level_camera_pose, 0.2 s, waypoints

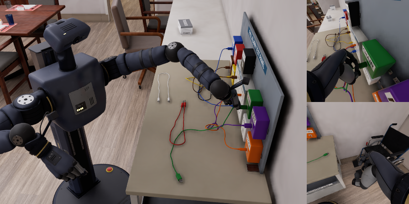R -271 716 647, 36 86 35, 70 0 -72, 14, tips 17 26 106, 17 67 108, 7 43 75, -10 40 66, -21 39 60. L 359 750 1014, 50 86 -7, -13 -1 -99, 0, tips 17 -45 105, 19 -55 106, 7 -45 63, -11 -43 56, -22 -42 51. Base. Camera 941, -2 57 82, 100 4 0
R432679412536586535570500428014t500500500i500500500m500500500r500500500l500500500 L590688503550586493487499401000t500500500i500500500m500500500r500500500l500500500 B500500500

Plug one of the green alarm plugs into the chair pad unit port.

R433679412536586535570500428014i499500500 Lt502498496i501506496m500501507r501504504l501502505
